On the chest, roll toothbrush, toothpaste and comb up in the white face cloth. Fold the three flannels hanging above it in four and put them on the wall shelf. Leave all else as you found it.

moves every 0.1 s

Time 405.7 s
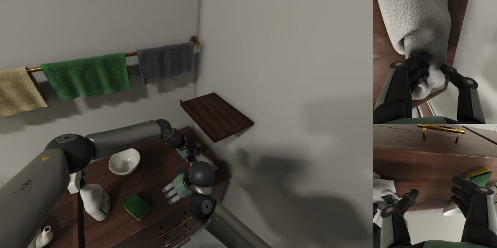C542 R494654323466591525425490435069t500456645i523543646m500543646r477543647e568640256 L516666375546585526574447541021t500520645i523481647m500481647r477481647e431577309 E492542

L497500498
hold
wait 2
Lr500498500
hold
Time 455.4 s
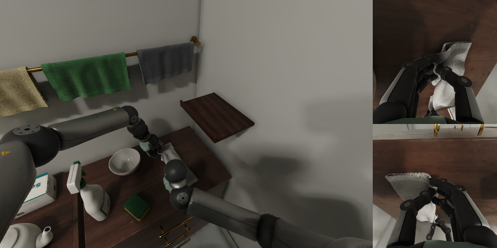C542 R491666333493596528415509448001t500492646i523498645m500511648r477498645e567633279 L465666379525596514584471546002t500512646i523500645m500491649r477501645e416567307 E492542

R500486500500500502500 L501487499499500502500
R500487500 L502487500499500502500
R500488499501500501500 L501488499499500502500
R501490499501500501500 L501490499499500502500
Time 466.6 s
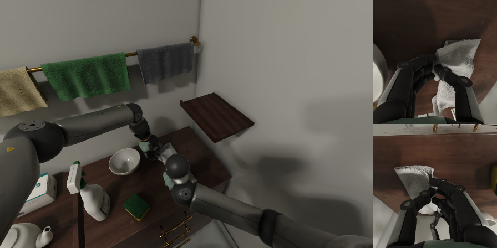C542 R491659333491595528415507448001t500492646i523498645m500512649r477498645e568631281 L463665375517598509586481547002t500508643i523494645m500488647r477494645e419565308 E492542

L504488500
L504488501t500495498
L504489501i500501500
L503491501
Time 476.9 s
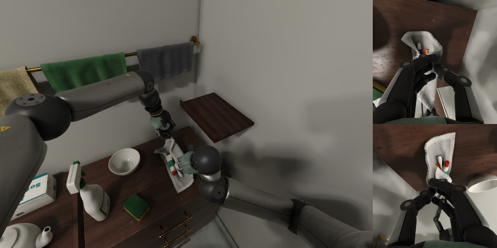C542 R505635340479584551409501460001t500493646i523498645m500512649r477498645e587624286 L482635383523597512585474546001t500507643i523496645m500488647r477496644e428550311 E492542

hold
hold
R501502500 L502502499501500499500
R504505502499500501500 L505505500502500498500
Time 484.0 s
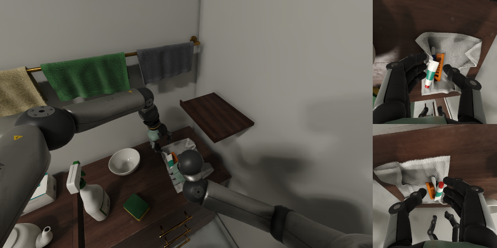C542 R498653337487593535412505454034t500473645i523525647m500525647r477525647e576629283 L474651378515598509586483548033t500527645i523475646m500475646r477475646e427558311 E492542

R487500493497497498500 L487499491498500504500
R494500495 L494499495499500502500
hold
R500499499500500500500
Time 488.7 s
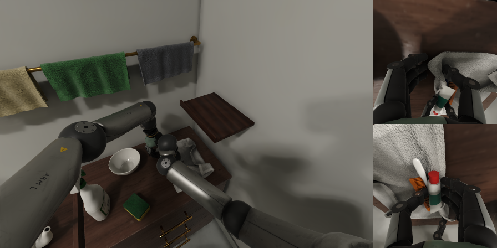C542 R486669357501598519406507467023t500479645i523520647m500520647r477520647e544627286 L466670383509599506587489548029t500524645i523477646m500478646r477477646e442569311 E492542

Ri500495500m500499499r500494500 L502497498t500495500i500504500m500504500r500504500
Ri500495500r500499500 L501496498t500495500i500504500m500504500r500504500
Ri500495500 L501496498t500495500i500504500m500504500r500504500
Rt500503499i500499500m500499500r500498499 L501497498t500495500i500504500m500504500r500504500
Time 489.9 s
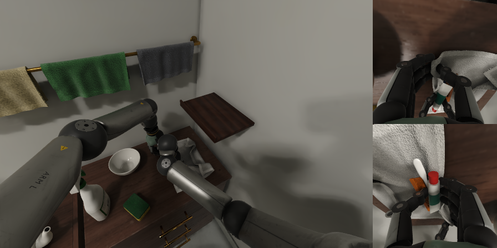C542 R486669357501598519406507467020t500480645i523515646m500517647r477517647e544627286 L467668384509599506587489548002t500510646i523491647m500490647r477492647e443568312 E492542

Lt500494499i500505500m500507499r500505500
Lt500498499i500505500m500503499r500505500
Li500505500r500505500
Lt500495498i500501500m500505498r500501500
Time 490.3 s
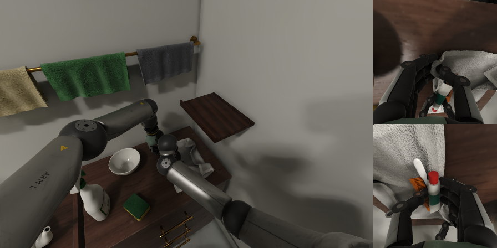C542 R486669357501598519406507467020t500480645i523515646m500517647r477517647e544627286 L467668384509599506587489548002t500510646i523496647m500490648r477496647e443568312 E492542

Lt500492497i500501499m500507498r500501499
Lt500489495i500502498m500509497r500502498
Lt500489495
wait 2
R501498499
R501496498
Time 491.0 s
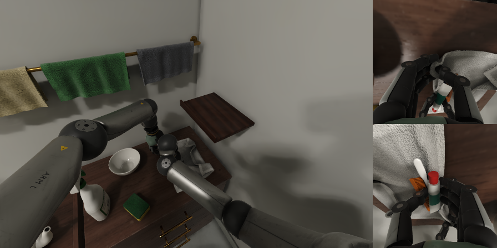C542 R486669357501598519406507467020t500480645i523515646m500517647r477517647e544627286 L467668384509599505587489548001t500508646i523499645m500490648r477499645e443568312 E492542

R502493498
R503491498500500499500
R503491499
R504491500500500499500
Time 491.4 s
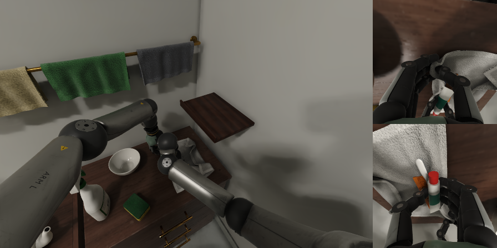C542 R487666357502598519406508467020t500480645i523515646m500517647r477517647e546626288 L467668384509599505587489548001t500508646i523499645m500490648r477499645e443568312 E492542

R505491499501499498500
R505491500501499498500
R506493501501499498500
R506494501501499498500
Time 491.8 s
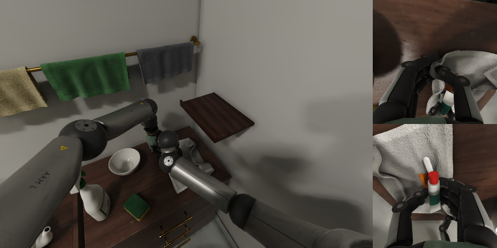C542 R490663357504598520407511466020t500480645i523515646m500517647r477517647e549625291 L467668384509599505587489548001t500508646i523499645m500490648r477499645e443568312 E492542

R505495501501499498500e501495507
R503496500500499498500
hold
R501498499
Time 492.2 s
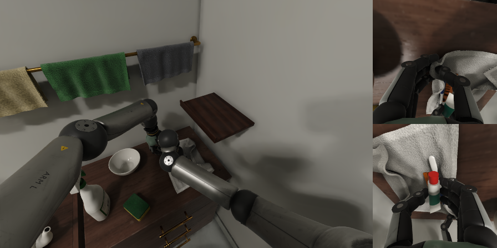C542 R491662357507598521407514465020t500480645i523515646m500517647r477517647e550624293 L467668383509599505587489548001t500508646i523499645m500490648r477499645e443568312 E492542

hold
hold
R503499501501499500500
R506498503501498499500
R509498505501497499500
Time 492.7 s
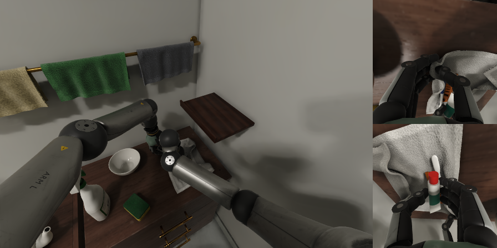C542 R492661358507597522408515464020t500480645i523515646m500517647r477517647e551624293 L467668383509599505587489548001t500508646i523499645m500490648r477499645e443568312 E492542

R511498507501496499500
R513499508501495498500
R514499509501495498500
R514500508500495498500
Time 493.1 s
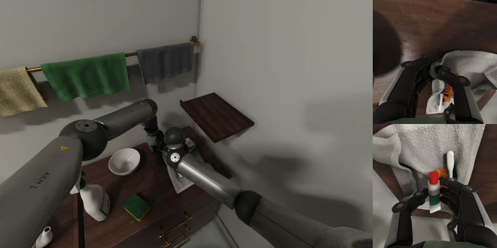C542 R498661362508597523411517458020t500480645i523515646m500517647r477517647e554624292 L467668383509599505587489548001t500508646i523499645m500490648r477499645e443568312 E492542

R513502507500495499500
R512504507500495499500
R511507506500495498500
R507510504499497498500
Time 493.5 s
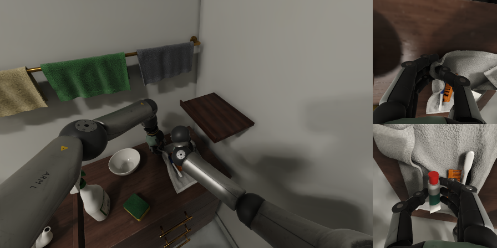C542 R503663366508597523415519451020t500480645i523515646m500517647r477517647e555626291 L467668383509599505587489548001t500508646i523499645m500490648r477499645e443568312 E492542

R502512500
R500511499
R500508499
R500503499500500500500
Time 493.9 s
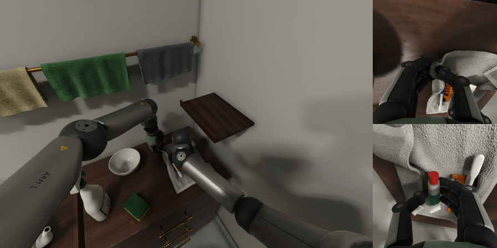C542 R504668366509597522416519450020t500480645i523515646m500517647r477517647e553627288 L467668383509599505587489548001t500508646i523499645m500490648r477499645e443568312 E492542

hold
hold
hold
R499499498
R498499498t500505498i500499499m500499499r500497499
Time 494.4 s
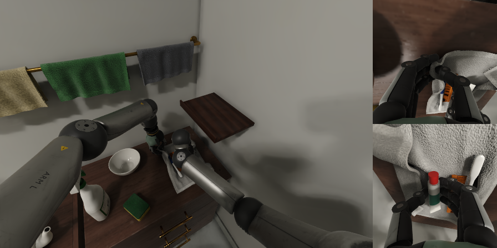C542 R503669366509597522416519450020t500480645i523515646m500517647r477517647e553627288 L467668383509599505587489548001t500508646i523499645m500490648r477499645e443568312 E492542

R498499498t500499500i500504500m500503500r500502500
Rt500495500i500508500m500506500r500506500
Rt500495500r500506500
Ri500505500
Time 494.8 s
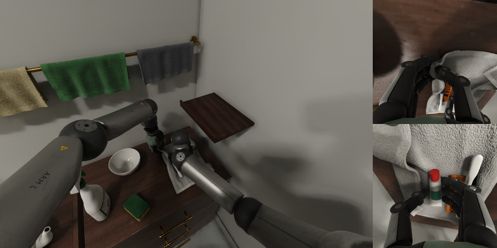C542 R503669366509597522416519450029t500476645i523522646m500523647r477523647e553627288 L467668383509599505587489548001t500508646i523499645m500490648r477499645e443568312 E492542

Rr500502500
R500498499
R500494499
R500490498501500501500
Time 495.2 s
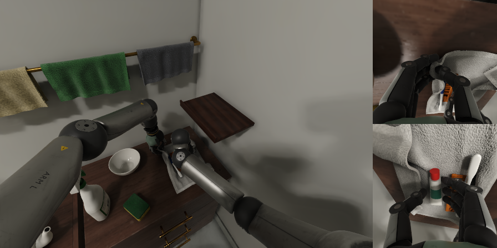C542 R503667366508597522416519450031t500475645i523524646m500523647r477524647e553627289 L467668383509599505587489548001t500508646i523499645m500490648r477499645e443568312 E492542

R501484498501500502500
R501481496501500502500
R499483490500500503500
R496489483499500504500e504501499
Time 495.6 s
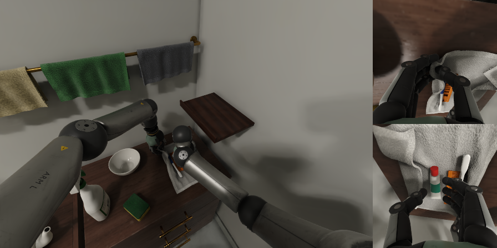C542 R502661363504597523415515450031t500475645i523524646m500523647r477524647e556627289 L467668383509599505587489548001t500508646i523499645m500490648r477499645e443568312 E492542

R496493480498500504500e505502498
R496495479498500503500
R496497478498501503500
R497498477498501503500
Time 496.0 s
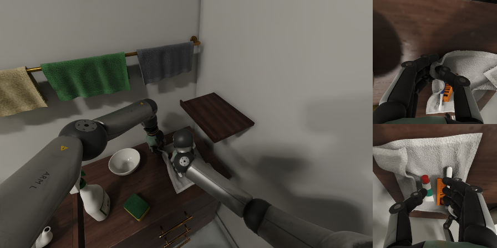C542 R500659354499598520414510450031t500475645i523524646m500523647r477524647e560628288 L467668383509599505587489548001t500508646i523499645m500490648r477499645e443568312 E492542

R497499478498501503500
R497500478498501503500
R498502478497501502500
R498504478497501501500
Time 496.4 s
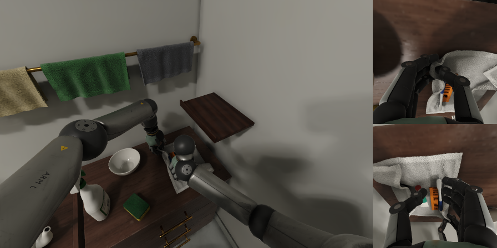C542 R499660345496598517413505451031t500475645i523524646m500523647r477524647e563630284 L467668384509599505587489548001t500508646i523499645m500490648r477499645e443568312 E492542

R498506479497501500500
R498509480497501500500
R499513486496500500500e496504493
R500516491494500500500e492504493
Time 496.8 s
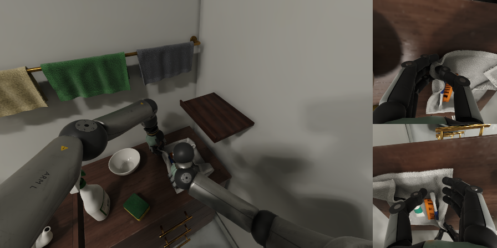C542 R499665337496599511413502452031t500475645i523524646m500523647r477524647e564632281 L467668384509599505587489548001t500508646i523499645m500490648r477499645e443568312 E492542

R500514496495500500500
R500511498496500499500
hold
hold
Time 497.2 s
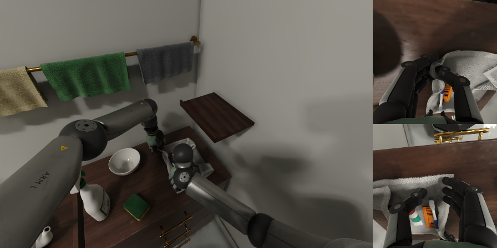C542 R499669337497600506413500452031t500475645i523524646m500523647r477524647e561633279 L467668384509599505587489548001t500508646i523499645m500490648r477499645e443568312 E492542

R500499499
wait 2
R498501497
R497503495
R498504495
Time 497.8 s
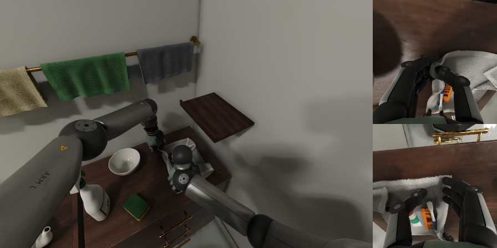C542 R498670336497600506413500451031t500475645i523524646m500523647r477524647e561633278 L467668384509599505587489548001t500508646i523499645m500490648r477499645e443568312 E492542

R499504496499500500500
R499503498
R500502499
hold
hold
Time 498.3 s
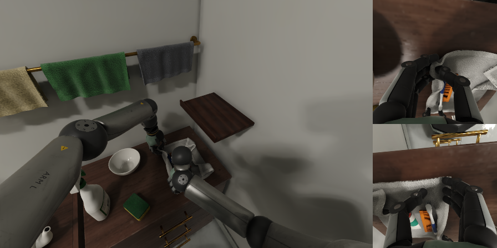C542 R497671335497600505413499452031t500475645i523523646m500523646r477524647e560634277 L467668384509599505587489548001t500508646i523499645m500490648r477499645e443568312 E492542

Ri500501501
Rt500503500i500498501m500497500r500496500
Rt500505500i500496501m500495500r500495500
R501501500i500496500r500495500
R502501500t500505500i500495500m500495500r500495500
R502501500t500505500i500495500m500495500r500495500
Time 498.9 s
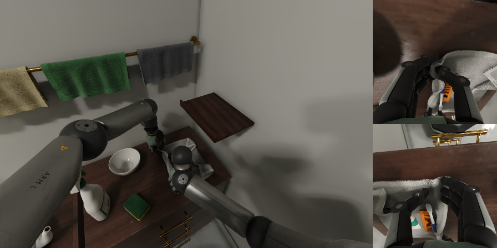C542 R498671335496600505413499452023t500479645i523520646m500519646r477519647e560634277 L467668384509599505587489548001t500508646i523499645m500490648r477499645e443568312 E492542

R502501500t500505500i500495500m500495500r500495500
R502501500t500505500i500495500m500495500r500494500
R502501500t500505500i500496500m500495500r500494500
R502501500t500505500i500496500m500495500r500494500
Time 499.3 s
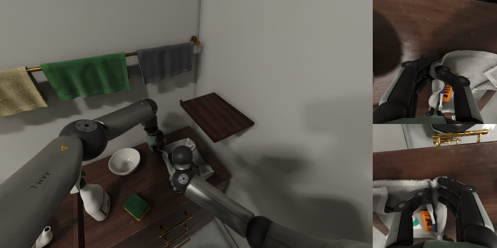C542 R498671336496600505413499452012t500484645i523515646m500513647r477513647e560634277 L467668384509599505587489548001t500508646i523499645m500490648r477499645e443568312 E492542

R503501500t500505500i500496501m500495500r500494500
Rt500505500i500496501m500495500r500494500
Rt500505500i500496500m500495500r500494499
R502501499t500505500i500495500m500494500r500494500
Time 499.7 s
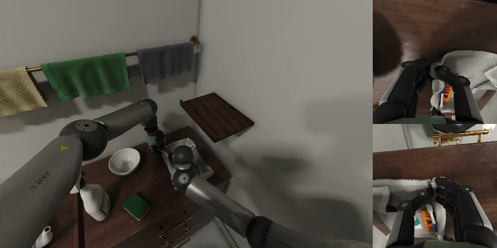C542 R498671336496600505413499452003t500488646i523510647m500509647r477506647e560634277 L467668384509599506587489548001t500508646i523499645m500490648r477499645e443568312 E492542

Rt500506499i500495500m500493499r500494499
Rt500501499i500495500m500497499
Ri500495500
Ri500495500
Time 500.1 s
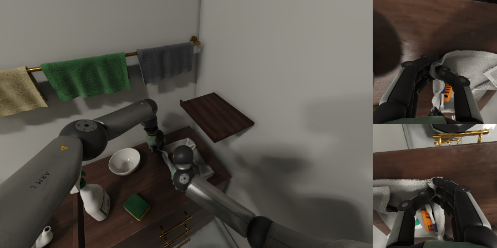C542 R499671336496600505413499451003t500488646i523505647m500509648r477501647e561634277 L467668384509599506587489548001t500508646i523499645m500490648r477499645e443568312 E492542

Rt500505498i500499499m500496498
Rt500509497i500498499m500494498r500497499
Rt500513495i500497498m500492497r500495498
R500500499501500500500t500513494i500496498m500491496r500495497 L499499498
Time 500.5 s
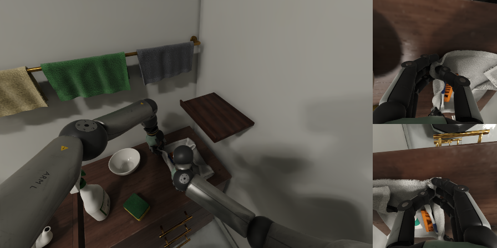C542 R499671336497600505413499451002t500489646i523503646m500509648r477500646e561634277 L467668384509599505587489548001t500508646i523499645m500490648r477499645e443568312 E492542

R498499498 L498499497499500501500
R496498496502500501500 L496498496
R494496494504500502500r500498499 L494497496499500502500
R493495493504500502500 L491497495
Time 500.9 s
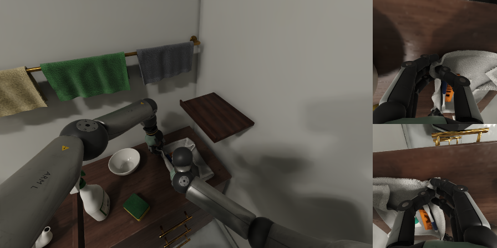C542 R497670335495600509413500451002t500490645i523500645m500509648r477497645e561634276 L465668383507600504587492548001t500508646i523499645m500490648r477499645e444568312 E492542

R491494492503500502500 L492497494500500501500
R490495492503500502500 L491497494500500501500
R491497493503501501500 L491498495499500501500
R491498492503500501500 L491498495
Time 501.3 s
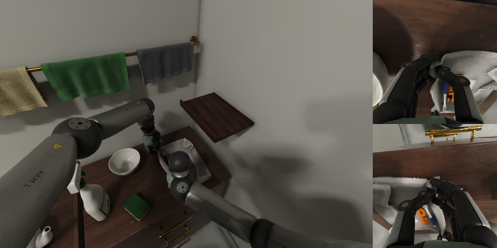C542 R493669332493599513412500452002t500490645i523500645m500509648r477498645e562634276 L462667382506600503588493548001t500508646i523499645m500490648r477499645e440567312 E492542

R491497493502500501500 L492498494500500501500
R491498492502500501500 L491497494
R490498492 L491497494
R491497492503500500500 L493496495
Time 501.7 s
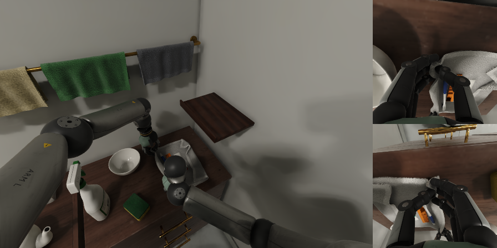C542 R489668329492598516412500452002t500490645i523500645m500509648r477498645e561634276 L458666380505600503588494548001t500508646i523499645m500490648r477499645e434565312 E492542

R494493494504500501500e503496508 L496494497
R498491496505500501500e505496508 L499492499
R501490498504500501500e506496506 L501491500
R502490499503500501500e505497505 L502492500500500499500
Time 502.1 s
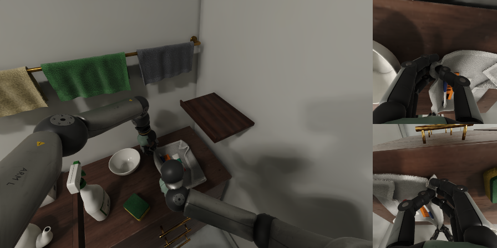C542 R487665328491597522412503452002t500490645i523500645m500509648r477498645e564633279 L457664380505600503588494548001t500508646i523499645m500490648r477499645e432563311 E492542

R502492499 L501493500
R502495499501500500500 L500496499
L501498499501500500500
hold
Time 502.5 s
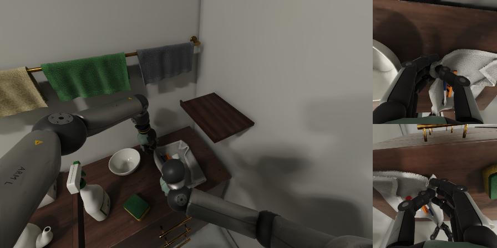C542 R488663328490597524412503452002t500490645i523500645m500509648r477498645e566632280 L458662380506600503588493548001t500508646i523499645m500490648r477499645e432563311 E492542

hold
hold
hold
hold
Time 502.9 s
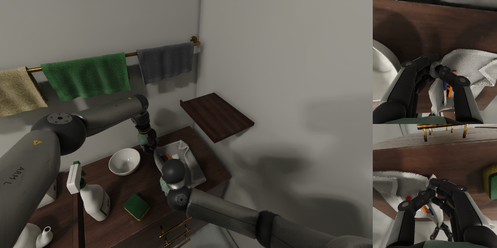C542 R488663328490597524412503452002t500490645i523500645m500509648r477498645e566632280 L458662380506600504588493548001t500508646i523499645m500490648r477499645e432563311 E492542

hold
hold
hold
hold
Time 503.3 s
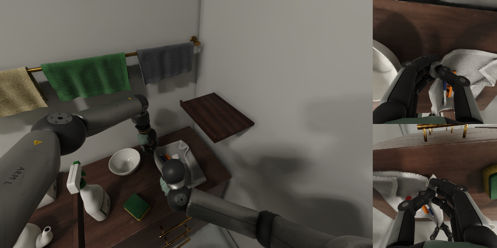C542 R488663328490597524412503452002t500490645i523500645m500509648r477498645e566632280 L458662380506600504588493548001t500508646i523499645m500490648r477499645e432563311 E492542

hold
hold
hold
hold
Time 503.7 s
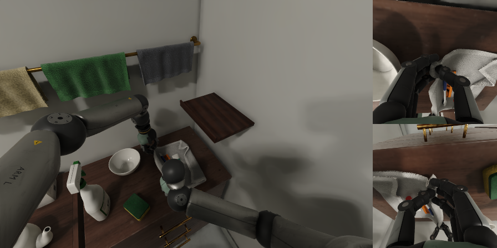C542 R488663328490597524412503452002t500490645i523500645m500509648r477498645e566632280 L458662380506600504588493548001t500508646i523499645m500490648r477499645e432563311 E492542

hold
hold
hold
hold
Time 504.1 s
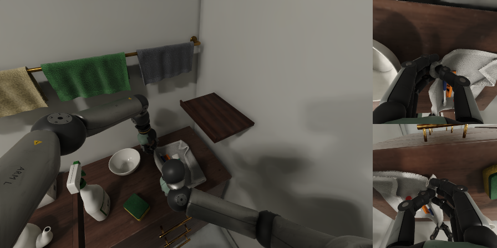C542 R488663328490597524412503452002t500490645i523500645m500509648r477498645e566632280 L458662380506600504588493548001t500508646i523499645m500490648r477499645e432563311 E492542

hold
hold
hold
R501497499501500500500 L500497499
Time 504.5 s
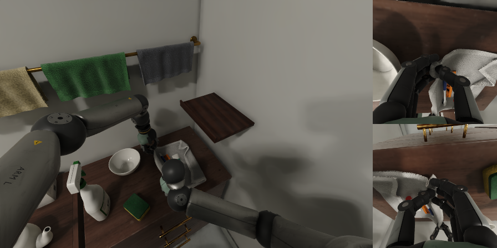C542 R488663328490597524412503452002t500490645i523500645m500509648r477498645e566632280 L458662380506600504588493548001t500508646i523499645m500490648r477499645e432563311 E492542

R502495499 L501495499500500499500
R503493500502500501500 L502492500501500499500
R504492500503500502500 L502491500501500499500
R505492500 L503490500501500498500
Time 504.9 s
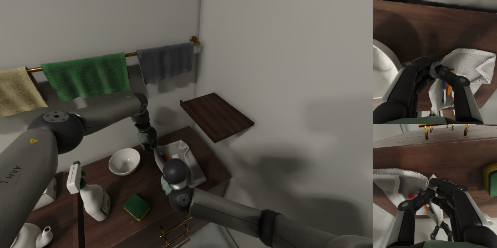C542 R489661328489596527412503452002t500490645i523500645m500509648r477498645e568631281 L459660381507600504588492548001t500508646i523499645m500490648r477499645e431561311 E492542

R505492500502500501500 L504490501
R505491501502500501500 L504491502501500499500
R507492502502500501500 L505491502501500499500
R507492502502500501500 L505492501501500498500
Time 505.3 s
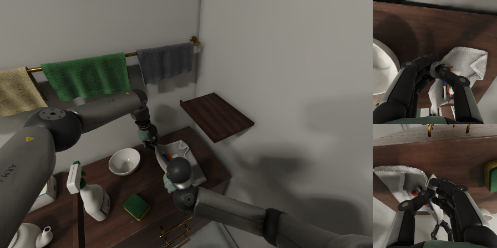C542 R491657329487595529413503452002t500490645i523500645m500509648r477498645e571631282 L460656382509599505587489548001t500508646i523499645m500490648r477499645e430559311 E492542

R506492501 L506492501
R506493501501500500500 L506493501501500499500
R506494502501500501500 L507493501
R505495502501500501500 L505494501
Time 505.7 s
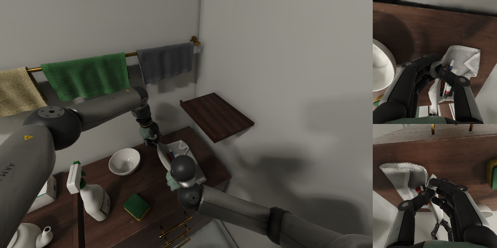C542 R494655331486594531413503452002t500490645i523500645m500509648r477498645e574630282 L463653383511599506587487547001t500508646i523499645m500490648r477499645e431558312 E492542

R504496500 L504495500501500499500
hold
hold
R500499499
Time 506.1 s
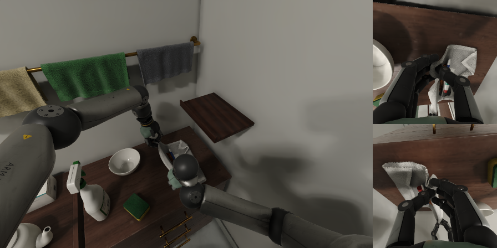C542 R495654331486594531413503452002t500490645i523500645m500509648r477498645e574630282 L464652384512599507587486547001t500508646i523499645m500490648r477499645e431558312 E492542

L500499499
hold
hold
R502498499 L502498499
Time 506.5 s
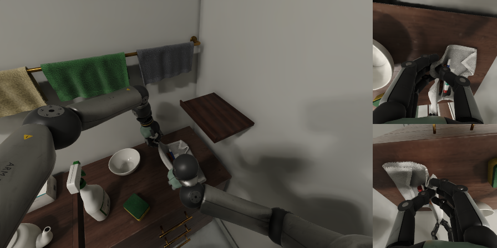C542 R495654331486594531413503452002t500490645i523500645m500509648r477498645e574630282 L464652384512599507587486547001t500508646i523499645m500490648r477499645e431558312 E492542

R504497500501501500500 L504497500500500499500
R506497502502501500500 L506496502501500498500
R508496503 L508495503
R508496503501501501500 L509495503501500498500
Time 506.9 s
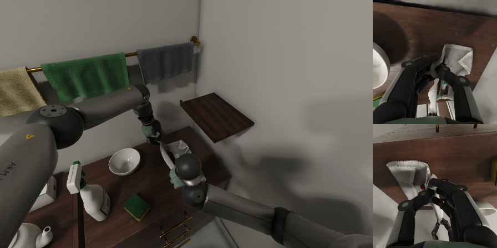C542 R497653332486593533412504452002t500490645i523500645m500509648r477498645e577630282 L467651385514599508587484547001t500508646i523499645m500490648r477499645e433557312 E492542

R509496503502501501500 L510495503501500498500
R510497504502501501500 L510497503502500498500
R510498504502501501500e505500499 L510498503502500498500
R509498503502502501500e505499500 L510499503501500498500
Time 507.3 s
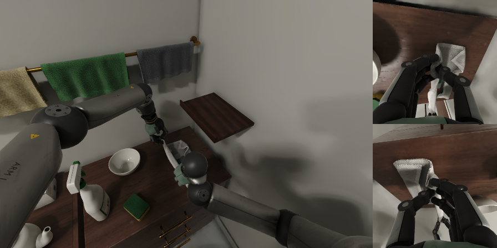C542 R501652335485592535411503454002t500490645i523500645m500510648r477497644e579630281 L471650387517598510586480547001t500508646i523499645m500490648r477499645e435558312 E492542

R509497504 L511499504501500497500
R510498504502502500500 L510499504502500497500
R509499504502502500500 L510499503502500498500
R509500504501502500500 L510499503501500498500
